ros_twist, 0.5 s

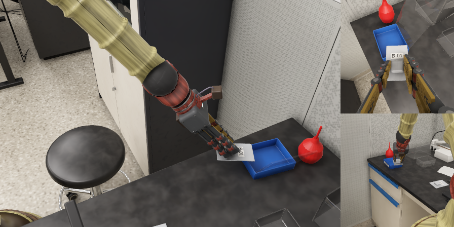R 310 -824 100, 17 -62 -76, -96 -28 1, 32. Camera -296 -858 747, 70 23 -68, 31 -95 0

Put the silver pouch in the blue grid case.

twist: {linear: {x: 0.078, y: -0.158, z: -0.004}, angular: {x: -0.01, y: 0.00, z: 0.58}}
gripper: {position: 0.031}
